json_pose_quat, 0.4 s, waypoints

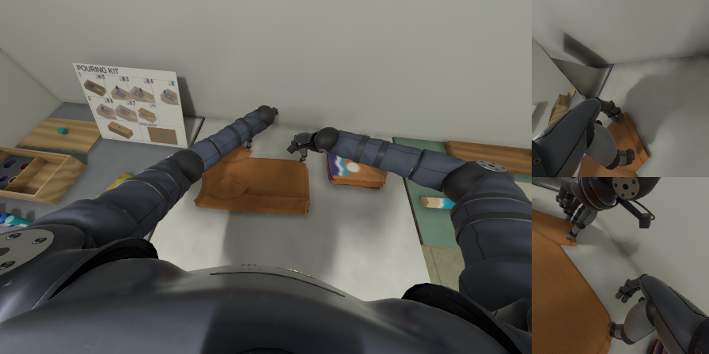R 575 -61 53, 0 0 -100, 91 42 0, 43, tips 15 18 124, 23 76 125, 6 76 125, -10 40 66, -21 39 59. L 612 192 27, -21 13 -97, -47 -88 -2, 58, tips 14 -11 124, 24 -83 125, 6 -83 126, -10 -41 66, -22 -39 59. Base. Head 8 60. Camera 116 9 639, 49 7 -87, 14 -99 0
{"right": {"position": [0.575, -0.061, 0.053], "rotation": [0.000, -0.538, -0.843, -0.002], "gripper": 0.043, "thumb": [0.015, 0.018, 0.124], "index": [0.023, 0.076, 0.125], "middle": [0.006, 0.076, 0.125], "ring": [-0.010, 0.040, 0.066], "little": [-0.021, 0.039, 0.059]}, "left": {"position": [0.612, 0.192, 0.027], "rotation": [0.037, -0.963, 0.239, 0.117], "gripper": 0.058, "thumb": [0.014, -0.011, 0.124], "index": [0.024, -0.083, 0.125], "middle": [0.006, -0.083, 0.126], "ring": [-0.010, -0.041, 0.066], "little": [-0.022, -0.039, 0.059]}, "base": [0.000, 0.000, 0.000], "head": [0.141, 1.049]}

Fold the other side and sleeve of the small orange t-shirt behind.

{"right": {"index": [0.023, 0.076, 0.126], "little": [-0.021, 0.039, 0.058]}, "left": {"position": [0.609, 0.192, 0.018], "rotation": [0.045, -0.963, 0.240, 0.113], "thumb": [0.015, -0.011, 0.124], "middle": [0.006, -0.084, 0.126], "ring": [-0.010, -0.040, 0.065], "little": [-0.021, -0.039, 0.059]}, "head": [0.143, 1.047]}
